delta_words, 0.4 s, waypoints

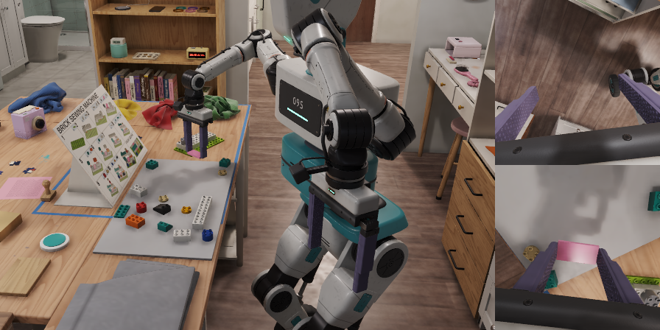R -175 781 1639, 0 100 -1, -74 1 67, 63. L 163 574 748, 0 100 0, -45 0 89, 128. Base. Camera 861, 0 45 89, 100 -1 0

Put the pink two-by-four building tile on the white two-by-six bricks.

R left 22 up 11 away 145 tipaway 1 ccw 2 close 10 L right 0 B500500500
